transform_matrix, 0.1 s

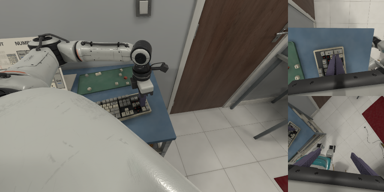R 314 -200 1265, 0 0 -100, 0 -100 0, 128. L 379 282 898, 0 0 -100, -51 -86 0, 3. Base. Head 41 49. Camera 129 52 1337, 50 44 -75, 66 -75 0
right matrix: 1.000 0.000 0.001 0.314 0.000 -1.000 0.000 -0.200 0.001 0.000 -1.000 1.265; gripper: 0.128
left matrix: 0.861 -0.509 -0.002 0.379 -0.509 -0.861 0.003 0.282 -0.004 -0.002 -1.000 0.898; gripper: 0.003
base: 0.000 0.000 0.000
head: 0.720 0.849

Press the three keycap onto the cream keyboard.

right matrix: 1.000 0.000 0.000 0.314 0.000 -1.000 0.000 -0.200 0.000 0.000 -1.000 1.265
left matrix: 0.861 -0.509 0.002 0.380 -0.509 -0.861 0.003 0.296 0.000 -0.004 -1.000 0.920; gripper: 0.025
